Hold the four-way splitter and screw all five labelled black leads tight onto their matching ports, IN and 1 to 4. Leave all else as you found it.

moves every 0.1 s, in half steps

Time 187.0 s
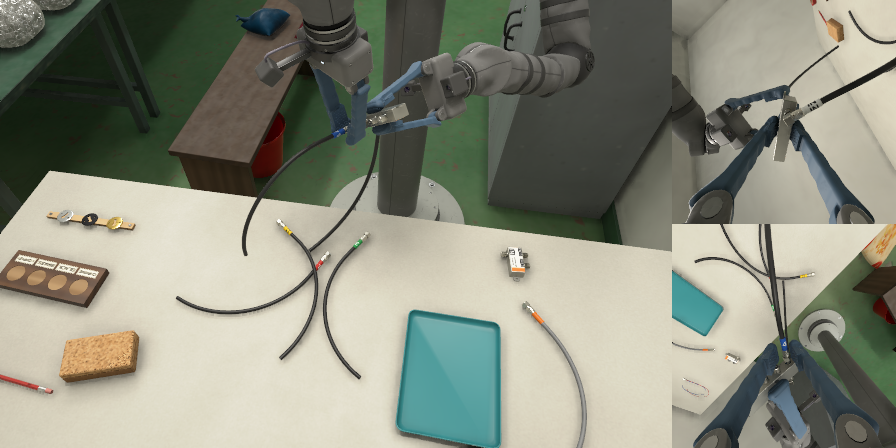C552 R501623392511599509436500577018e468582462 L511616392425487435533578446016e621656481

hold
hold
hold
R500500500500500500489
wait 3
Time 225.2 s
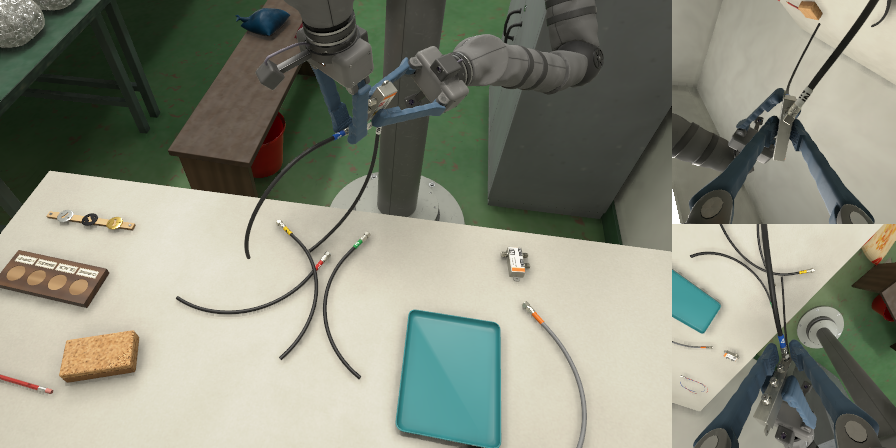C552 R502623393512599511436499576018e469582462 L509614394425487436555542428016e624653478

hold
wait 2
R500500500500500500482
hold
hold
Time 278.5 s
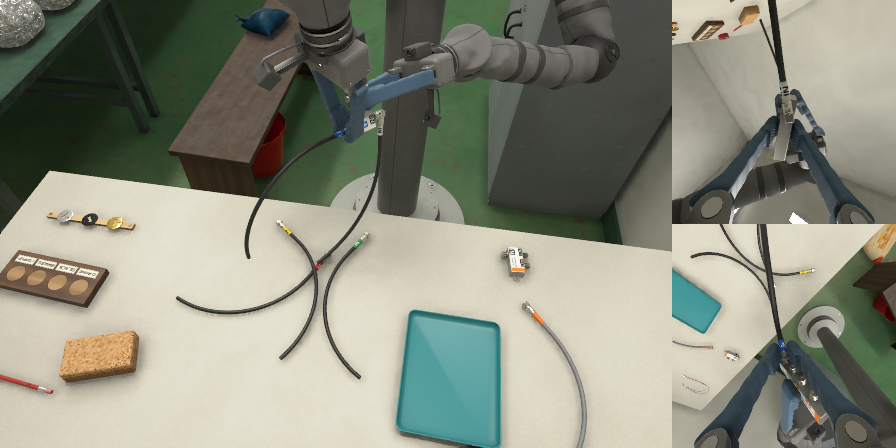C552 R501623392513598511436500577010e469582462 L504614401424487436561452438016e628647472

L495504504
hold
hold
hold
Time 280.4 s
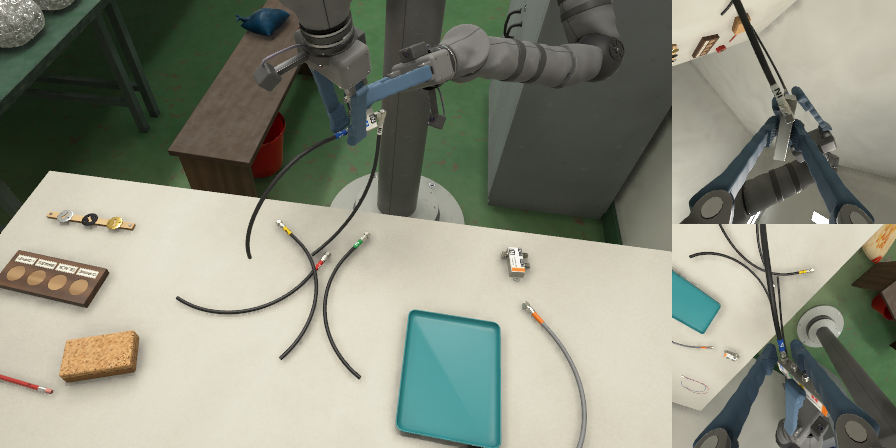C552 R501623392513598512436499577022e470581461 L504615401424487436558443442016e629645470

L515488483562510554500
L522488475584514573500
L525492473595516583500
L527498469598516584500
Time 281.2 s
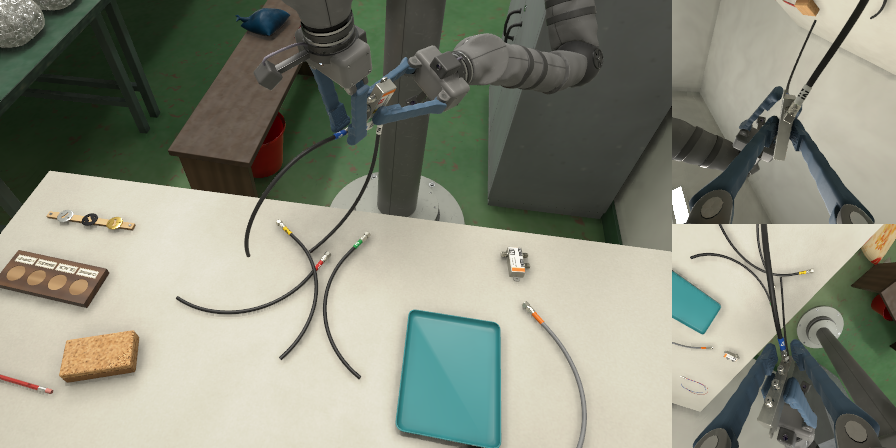C552 R501623392512599512436499577022e470581461 L510614394425487436556538426016e624654478

hold
L500500500
hold
R502500501500498500478
hold
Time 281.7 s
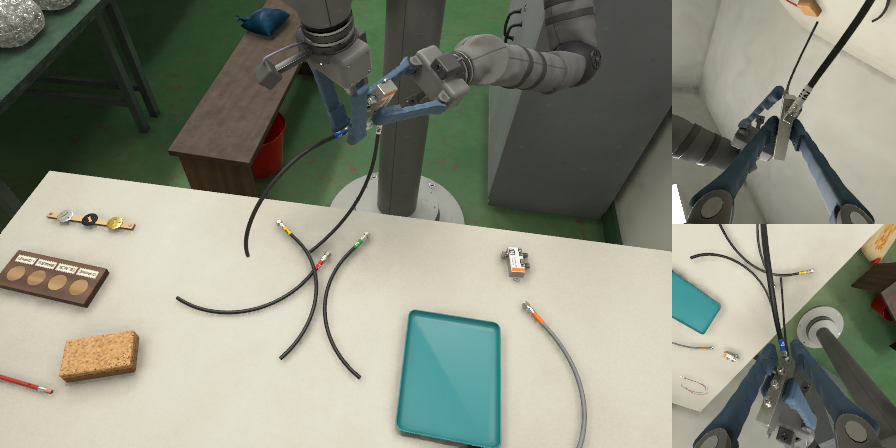C552 R501623392512599512436499577022e470581461 L510614394425487436555540427016e623654479

hold
R500500500500500500500
hold
hold
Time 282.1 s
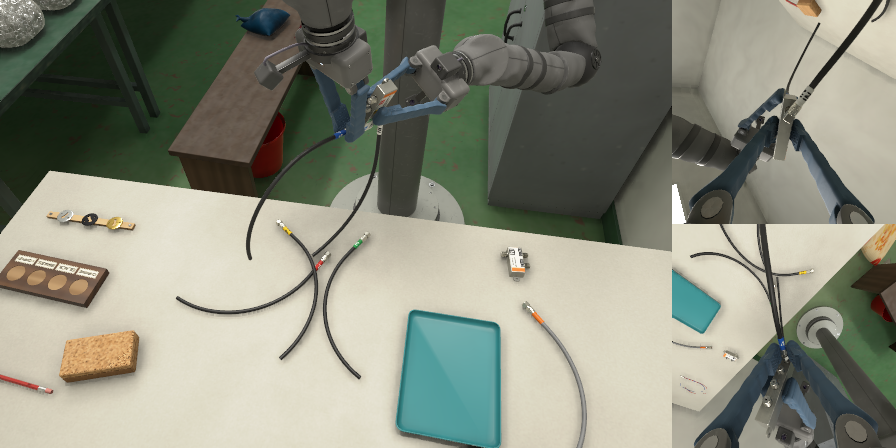C552 R502623392512599512435499576010e470581461 L510614394425487435556540427016e623654479

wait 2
L499498502496500495500
L495496506483498485500
L490496511469496473500
L488496514458494463500
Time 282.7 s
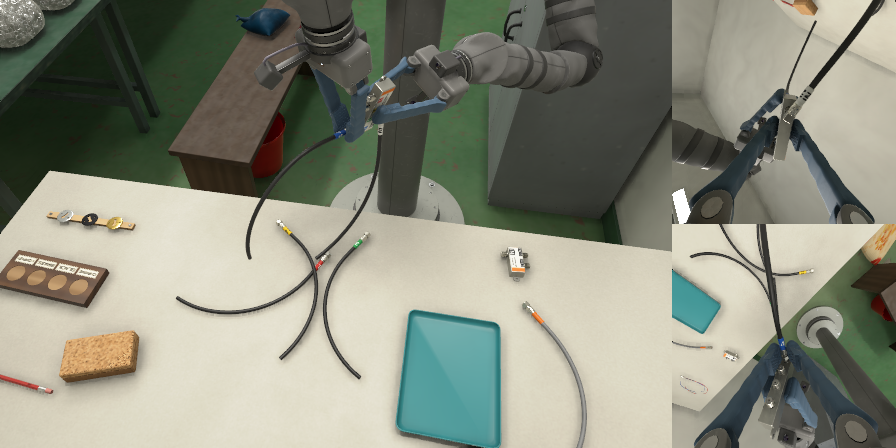C552 R501623392512599512435499576010e470581461 L509613395425487436558532425016e624653478

L487496516453492460500
L486498518450492458500
L487498516455494461500e515478481
L490500511467496472500e514480482
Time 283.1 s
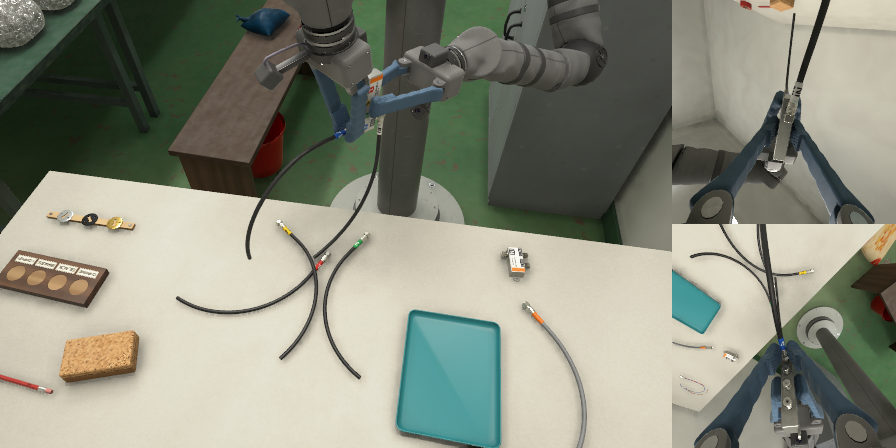C552 R501623392512599512435499576010e470581461 L507613397425487435565499424016e625651476

hold
hold
hold
hold
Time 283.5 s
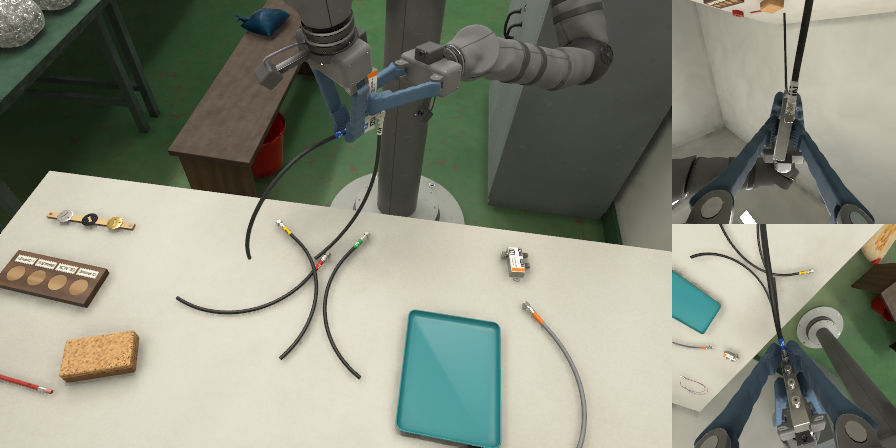C552 R501623392512599512436499576010e470581461 L506613398425487436566489425016e626650474

hold
L495500504486498488500
L491502509470496475500
L488504514458494465500
L488506514453494460500
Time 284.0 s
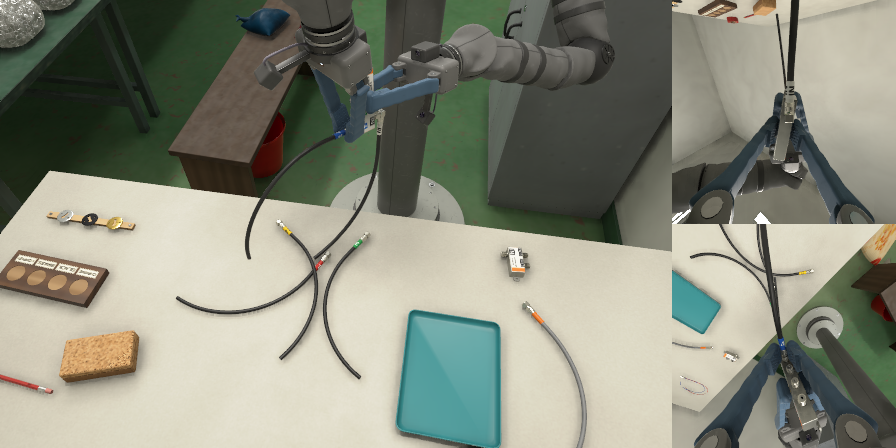C552 R501623392512599512435499576010e470581461 L505613399425487436565475429016e627649473

L488508514452494457500
L489508512453494460500
L491506509465496468500
hold
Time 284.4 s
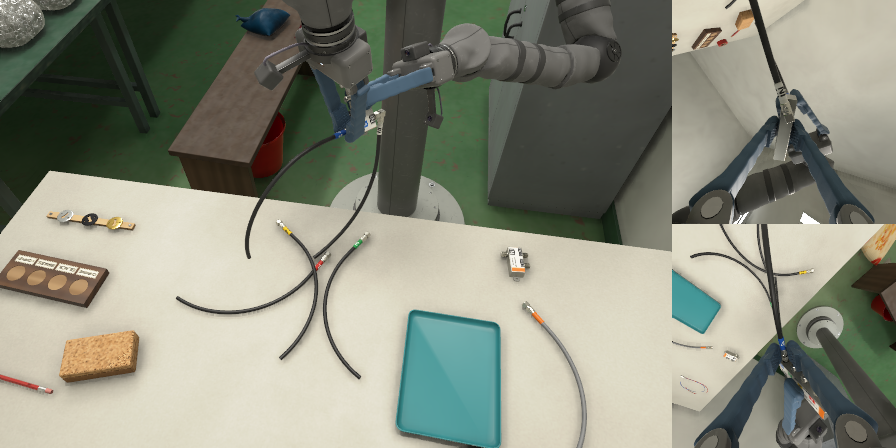C552 R502623392512599512435499576010e470581461 L504614401424487436559446441016e628646471

hold
hold
L500500500
hold
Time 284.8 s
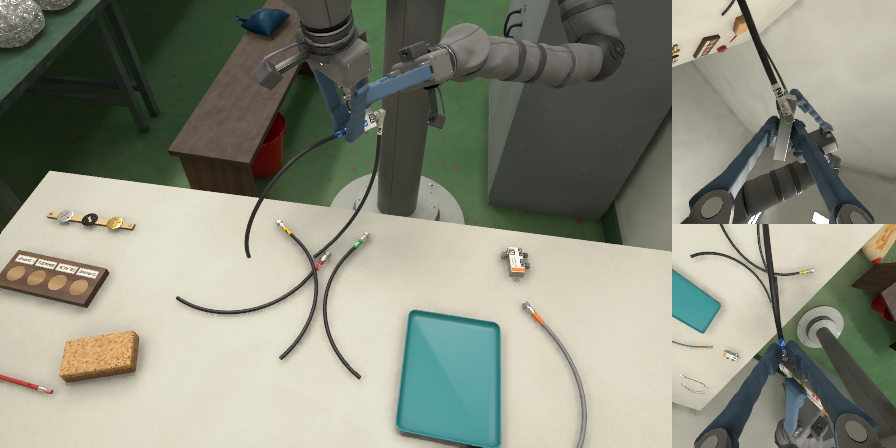C552 R502623392513599512435499576010e470581461 L503615401424487436557441443016e629645470

R500500500499500502512
L500500500498498499500
hold
hold
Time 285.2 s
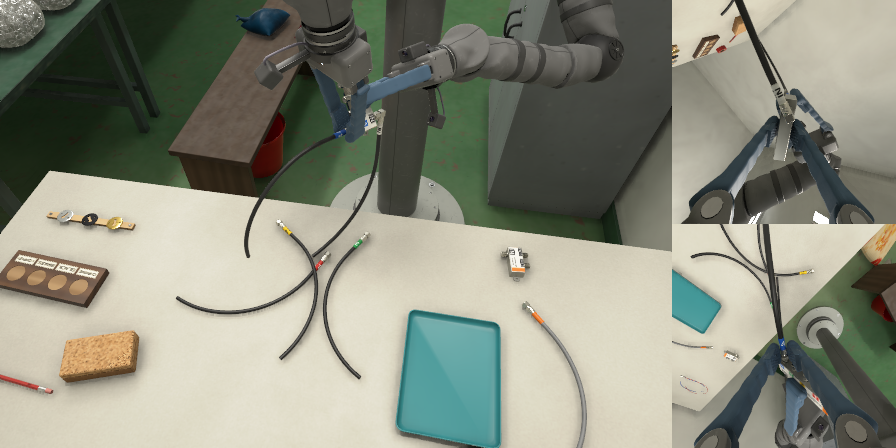C552 R501623392512599511435499576019e469581461 L504615401424487436558441444016e629645470

hold
hold
hold
hold
L501498498504502505500
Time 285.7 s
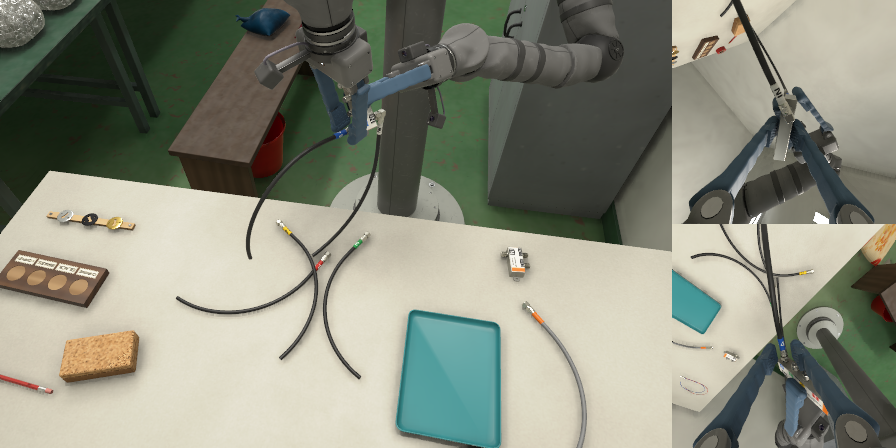C552 R501623392512599511435499576022e469581461 L503615401424487436557441444016e629645470

R499500502 L506494492529506526500
L515490483557510550500
R499502502501498498500 L521488477581512569500
L525490473594514580500
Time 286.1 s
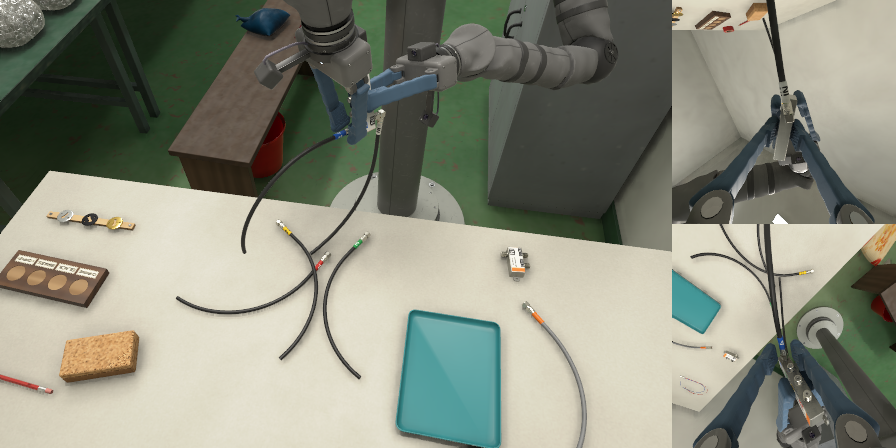C552 R501623392512599511435499576022e469581462 L505613399424487436565474428016e627648473

L527496469598514584500
R502500501500500500500 L526502471595514583500e479532532
L519504476570510561500e486522522
R500500500 L512502486542506537500e492512512
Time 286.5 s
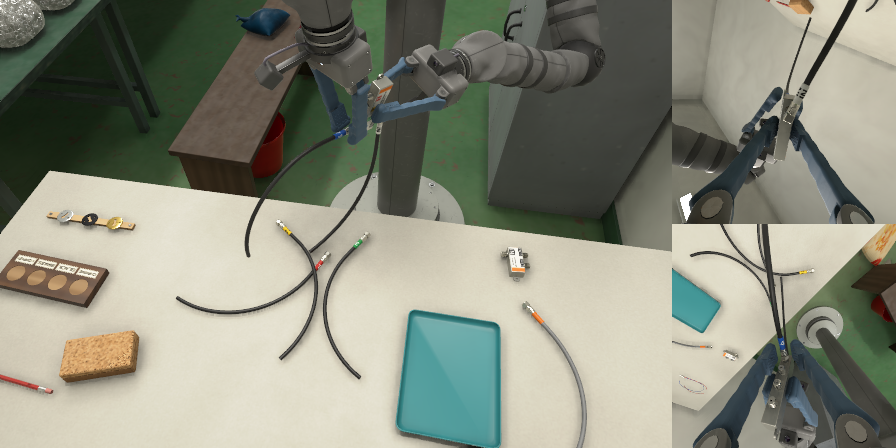C552 R502623393512599512435499576022e469581462 L509613395425487435558533426016e624653477

Le495506506
hold
hold
L500500500
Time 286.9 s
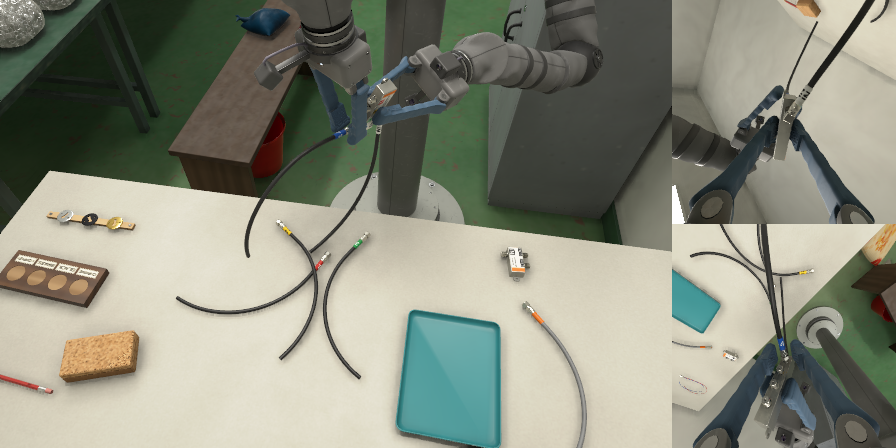C552 R501623392512599512435499576022e469581462 L509614394425487435556540427016e624653478

hold
hold
R500500500500500500478
hold
hold
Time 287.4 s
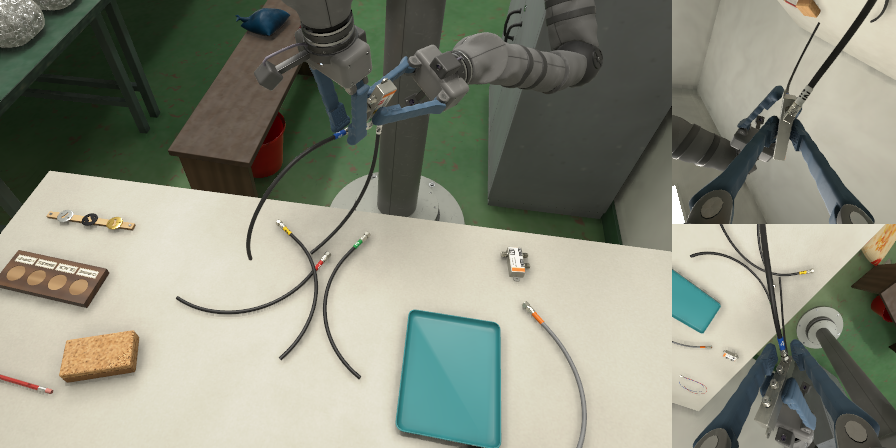C552 R501623392512599512435499576022e469581462 L509614394425487435556539427016e624654478

hold
hold
hold
hold
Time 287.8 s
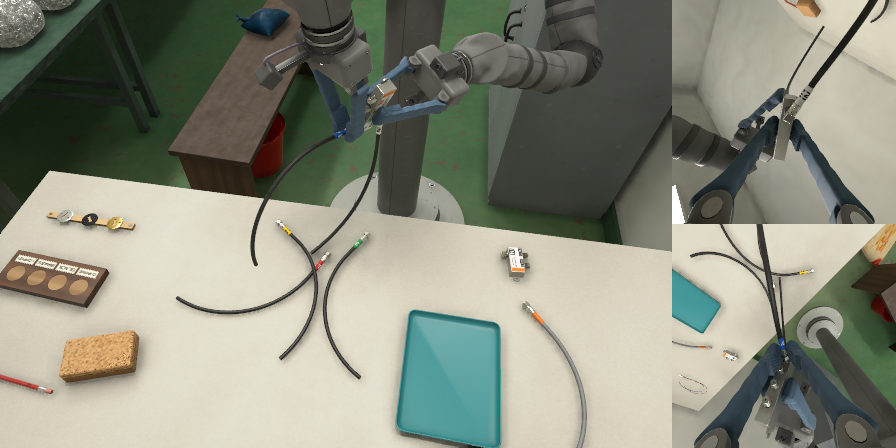C552 R501623392512599512435499576010e469581462 L509614394425487435556539427016e624654478

hold
hold
hold
L498498504494500495500
L495496509480498483500
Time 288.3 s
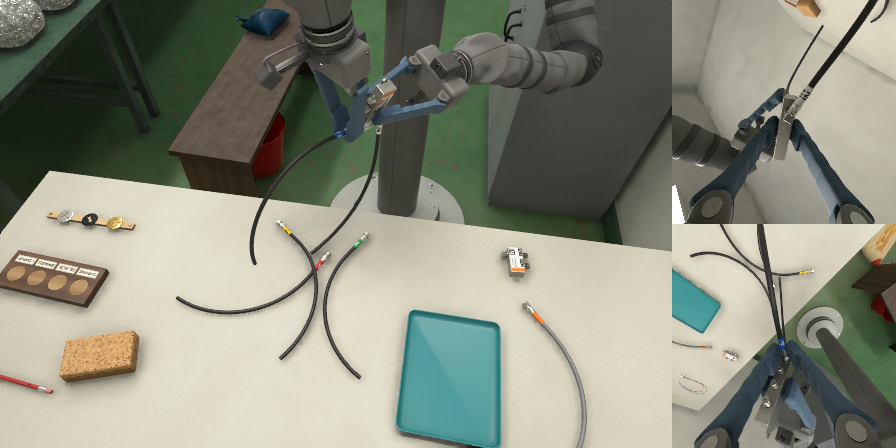C552 R501623392512599512435499576010e469581462 L509614394425487435556539427016e624653478

L492496512465496471500
L490496515456494464500
L487496516451494459500
L486498518450494458500
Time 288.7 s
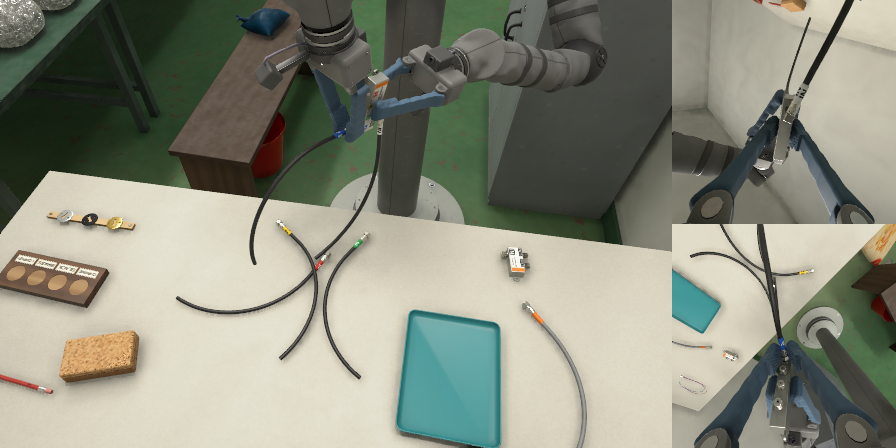C552 R501623392512599512435499576010e469581462 L508613396425487435563515424016e625652476

L488500514456494464500
L493500510470496475500
hold
hold
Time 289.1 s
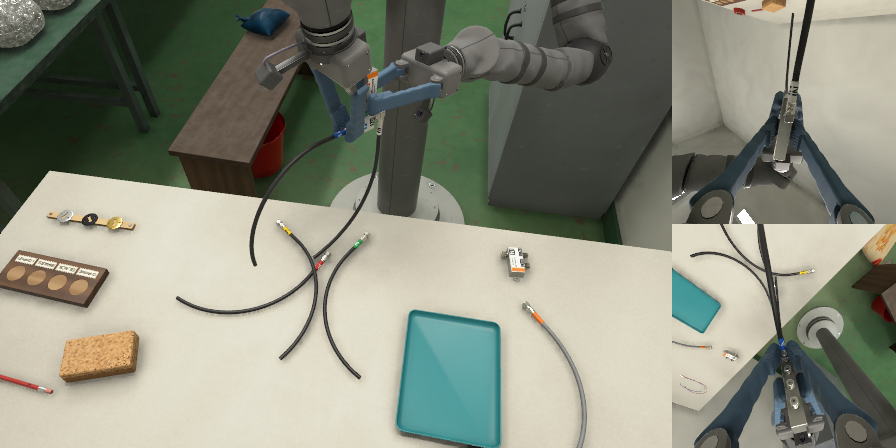C552 R501623392512599511435499576010e469582462 L506613398424487436565490425016e626650475

hold
hold
hold
L497502505484498487500
L493502510471496474500
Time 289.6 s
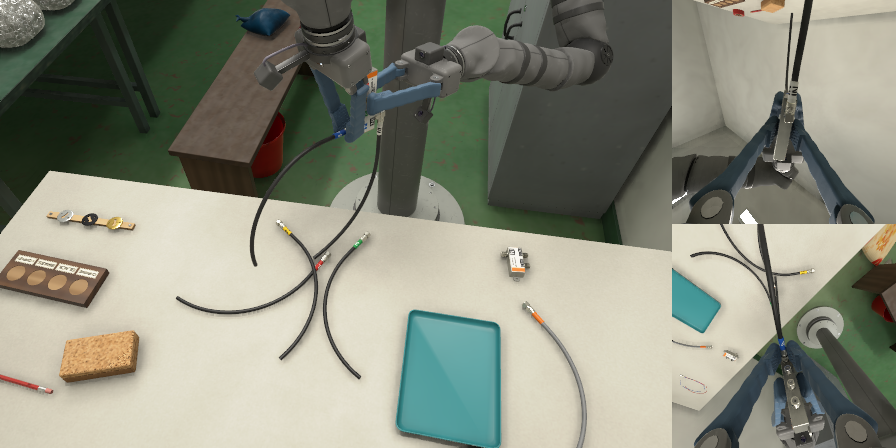C552 R501623392513599511435500576010e469582462 L506613398424487436565488425016e626650474

L488504514457494462500
L488506514455492461500
L493504510464494470500
L496504507
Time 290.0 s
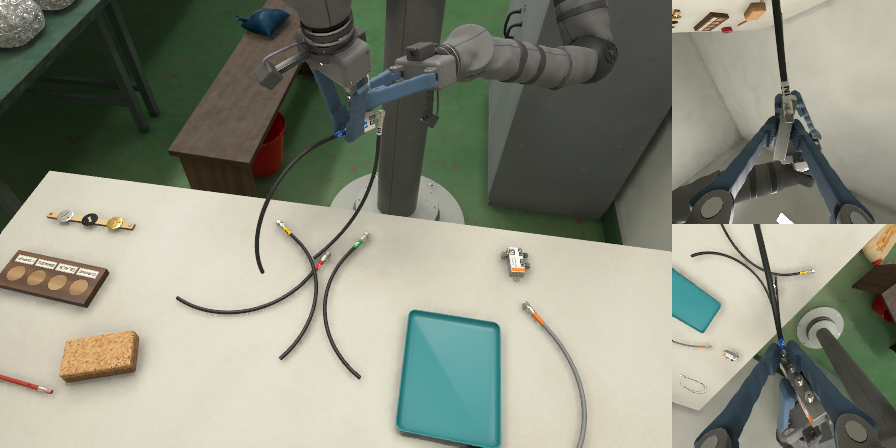C552 R501623392513599511435500576010e469582462 L505614400424487436563461433016e627648473

hold
L499500502
hold
hold
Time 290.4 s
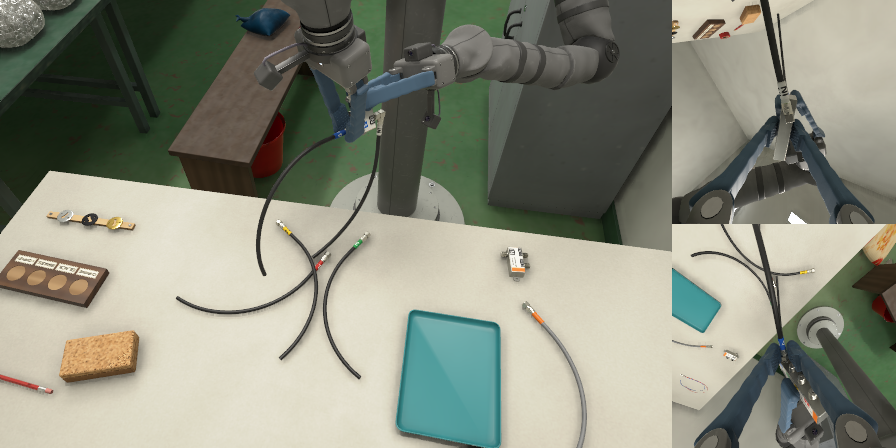C552 R501623392513599511435500576010e469582462 L504614400424487436562456435016e628647472

hold
L497502505485498485500
L494504508472496476500
L494506508472496476500
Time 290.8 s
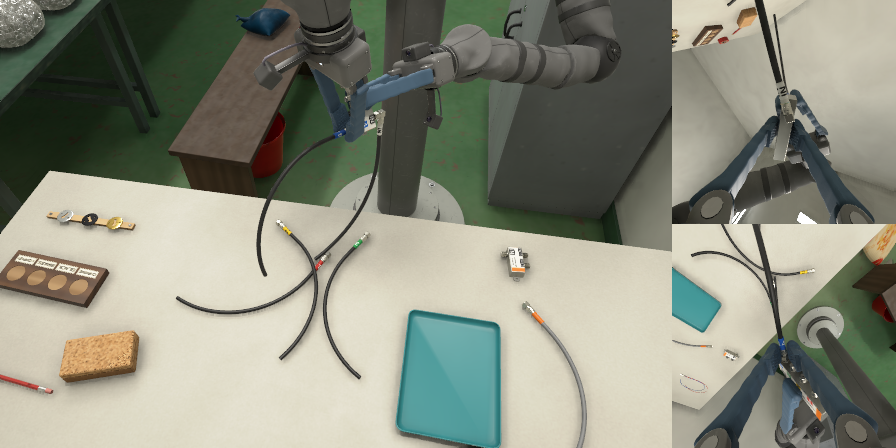C552 R501623392513599511435500576010e469582462 L504614401424487437560448439016e628647471

R500500500 L495504504480496483500
hold
hold
hold
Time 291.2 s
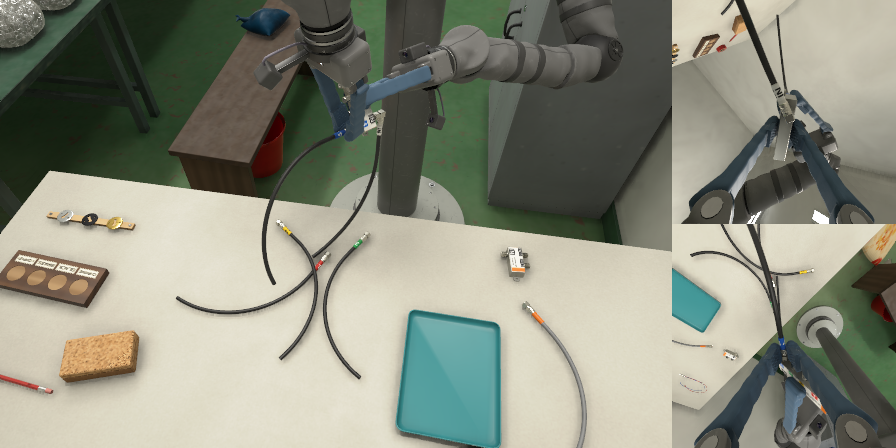C552 R501622392513598512435499576008e469581461 L503615401424487437558441443016e629646471

hold
hold
hold
hold
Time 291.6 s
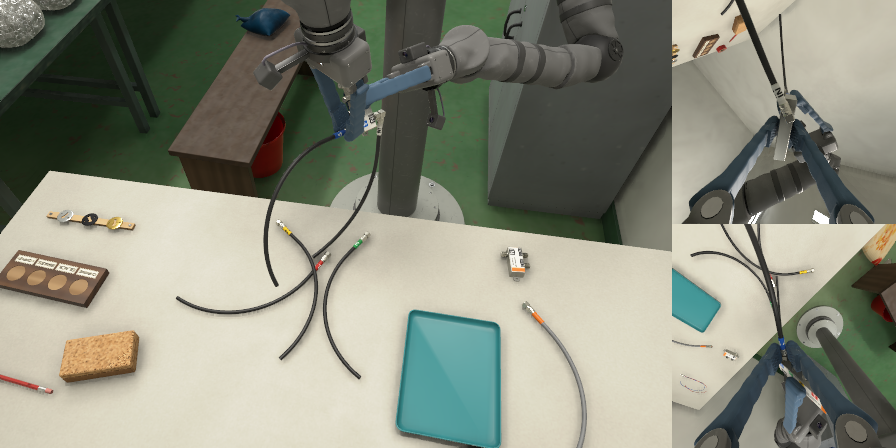C552 R501622392513598512435499576008e469581461 L503615401424487437557441443016e629646471

hold
hold
hold
R500504500499500502514
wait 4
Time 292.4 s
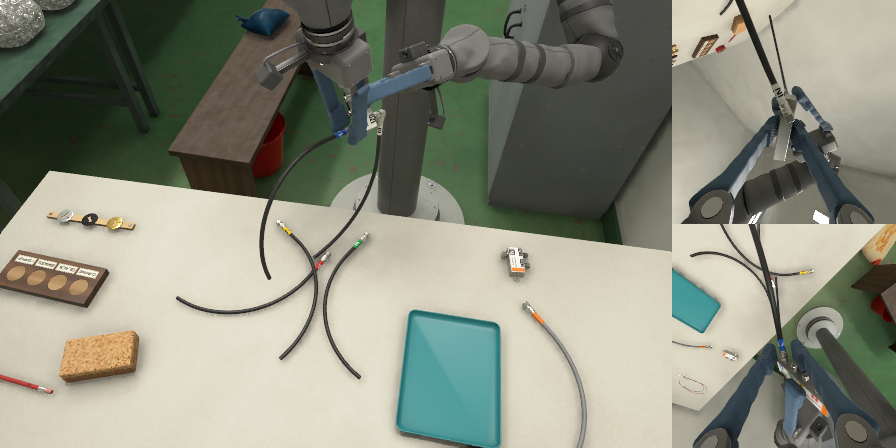C552 R501623392512599512435499576022e469581461 L504615401424487436558441444016e629646471

hold
hold
hold
L502500501504502505500
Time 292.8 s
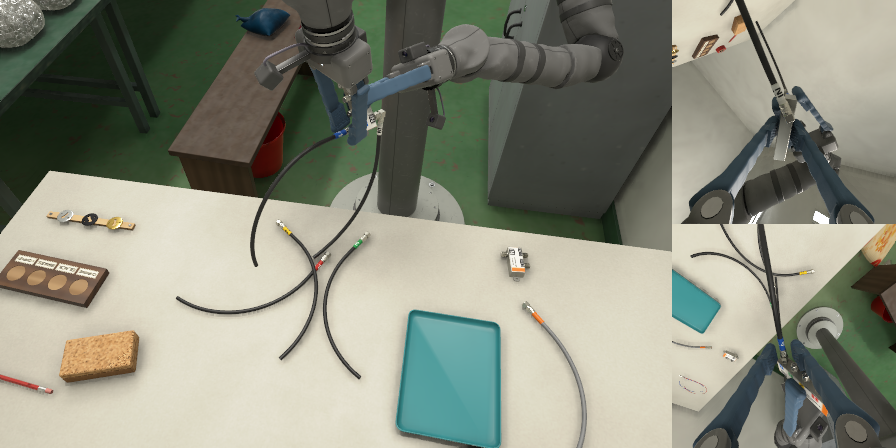C552 R501623392512599511435499576022e469581462 L503615401424487436558441444016e629646471

L508494493530506525500
R500500500501502498500 L515490485558510548500
L521488477581514569500
L525490473594516580500
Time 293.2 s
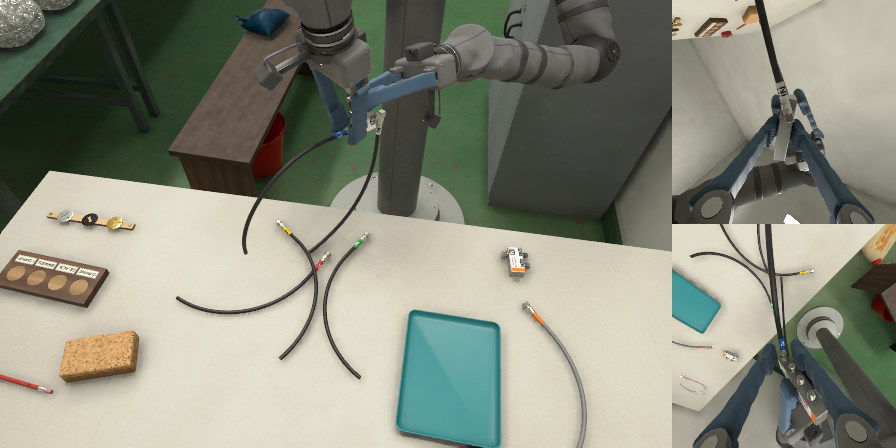C552 R501623392513599512435499576022e469581462 L505614400424487437563466430016e628648473

R500500500500500500500 L527496469598516584500
L527502469596514581500
L519504476570510561500
hold
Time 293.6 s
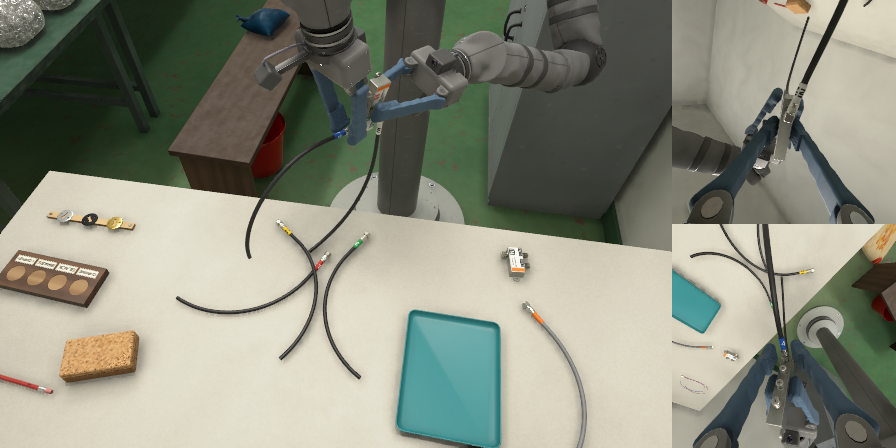C552 R501623392513599512435499576022e469581462 L509614395424487436559529424016e624653477

hold
L501500498506500505500
hold
hold
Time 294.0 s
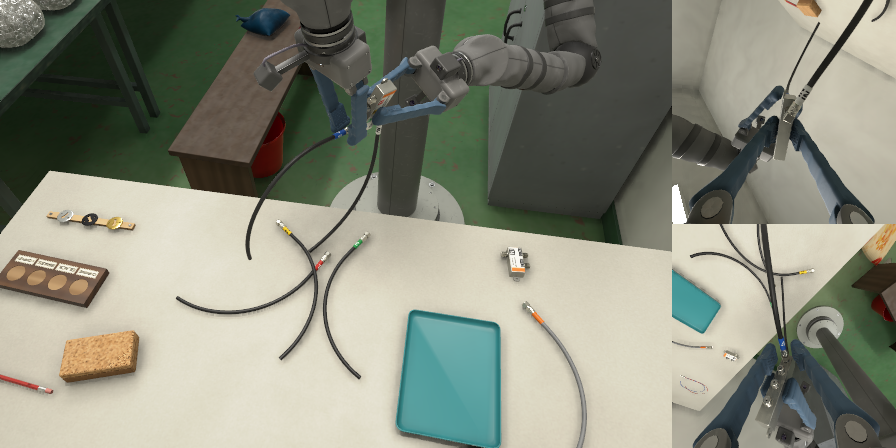C552 R501623392513599512435499576022e469581462 L509614394425487436556539427016e623654479

hold
R500500500500500500478
hold
hold
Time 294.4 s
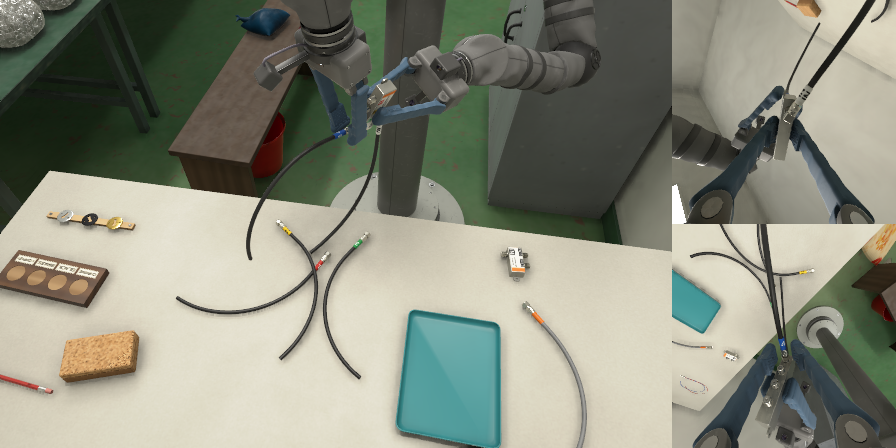C552 R501623392513599512435499576022e469581462 L509614394425487436556539427016e623654479

hold
hold
hold
hold
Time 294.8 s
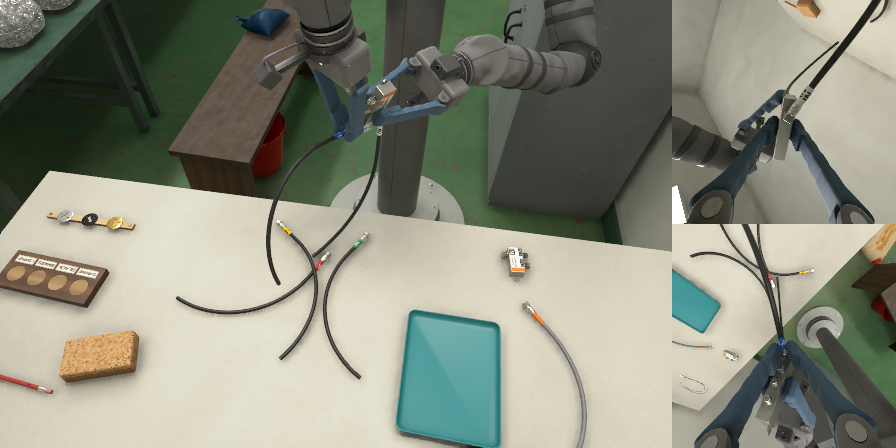C552 R501623392513599512435499576008e469581461 L509614394425487436556539427016e623654479

hold
L499496502498500499500
L496494507484498487500e510488489
L492492512470496475500
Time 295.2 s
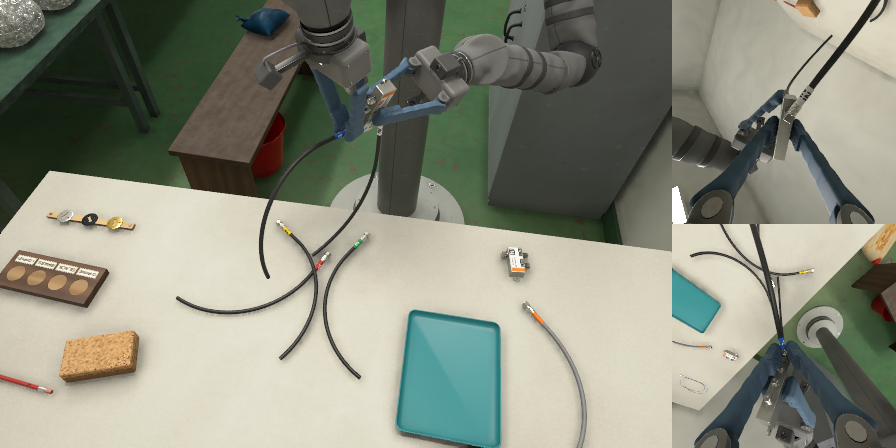C552 R501623392513598512435499576008e469581461 L509614394425487436557537426016e624654478

L492492512470496475500
hold
L498496504490500493500
L499496502
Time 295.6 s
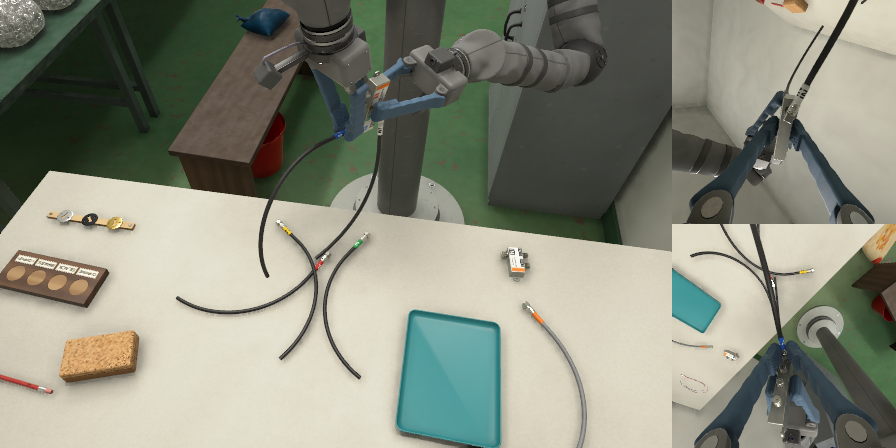C552 R501622392513598512435499576008e469581462 L508613396425487436561521424016e625652477

hold
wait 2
R500500500500500500500
hold
hold
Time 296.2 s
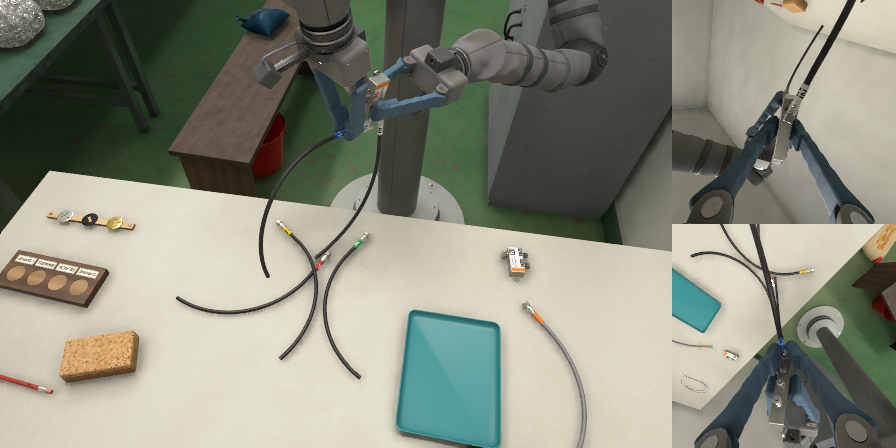C552 R501622392513598512435500576008e469581462 L508613396424487436561520424016e625652476

hold
hold
R500500500
hold
hold
hold
R500500500
hold
hold
hold
R500500500500500500514
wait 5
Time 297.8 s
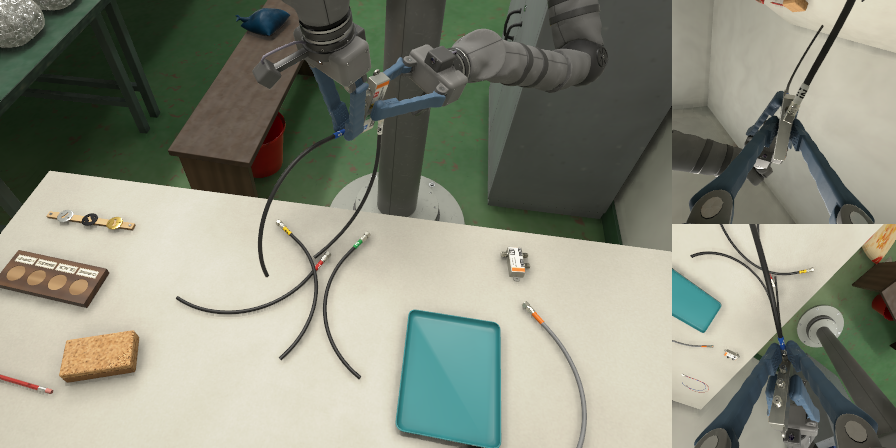C552 R501622392513598512436500576008e469581462 L508613396424487436561520424016e625652476

hold
hold
hold
hold
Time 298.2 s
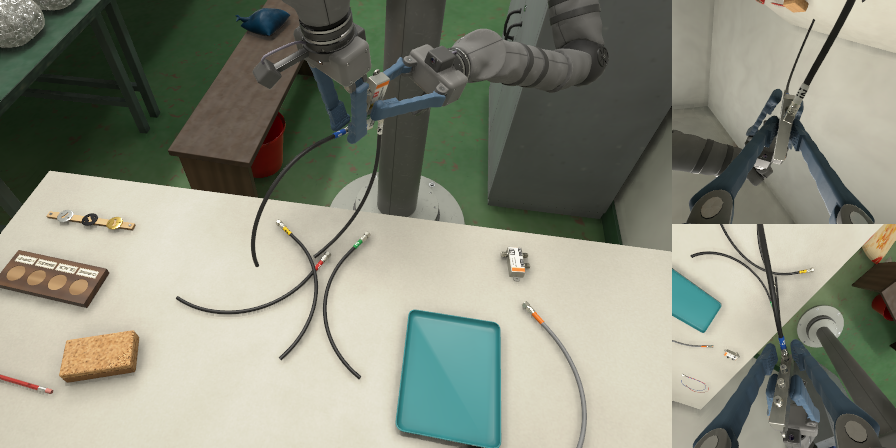C552 R501622392513598512435500576022e469581462 L508613396424487436561520423016e625652476

L500500500498500499500
R500504500 L495500506478496482500
R500508500 L487500516451492459500
R499510502 L485498519445490454500
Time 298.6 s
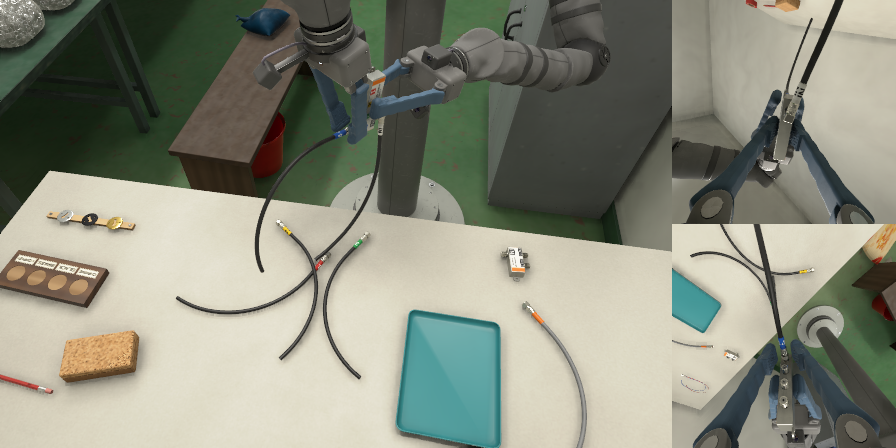C552 R501623392513598512435499576022e469581462 L507613397424487436564504423016e626651476

R497508501499500502500 L488498514458494465500
hold
hold
hold
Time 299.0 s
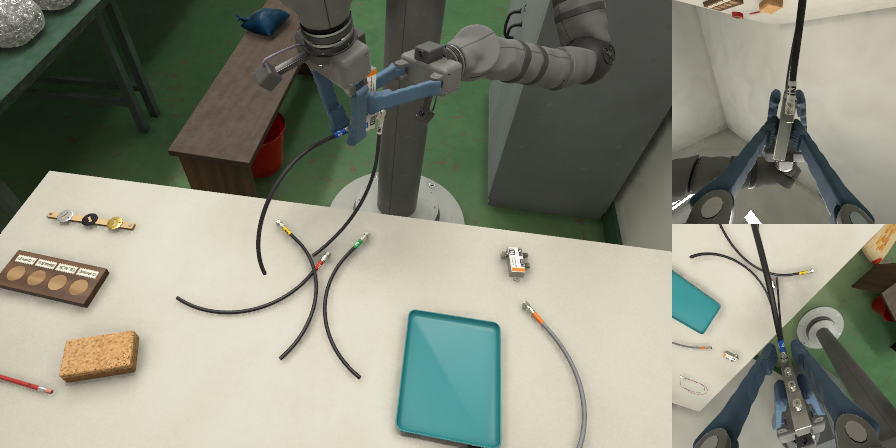C552 R501623392512599511435499576022e469582462 L506613398424487436565486425016e627649474

hold
hold
hold
hold
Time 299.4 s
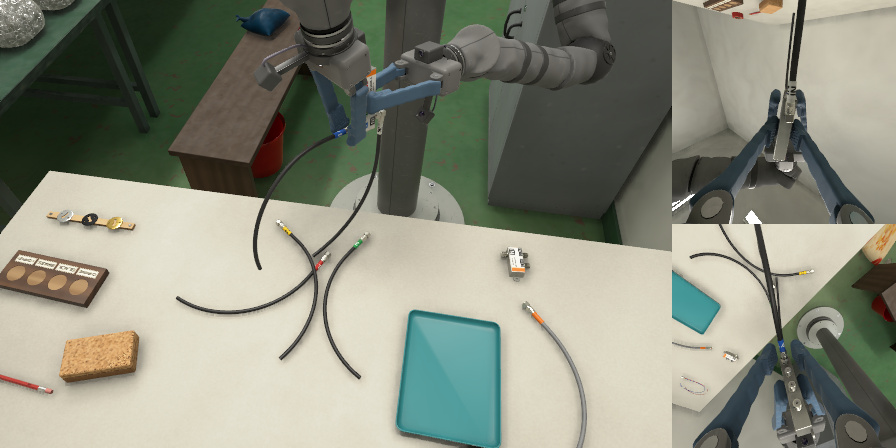C552 R501623392512599511435499576022e469582462 L506613398424487437565485425016e627649474

R500500500500500500478
hold
hold
hold
hold
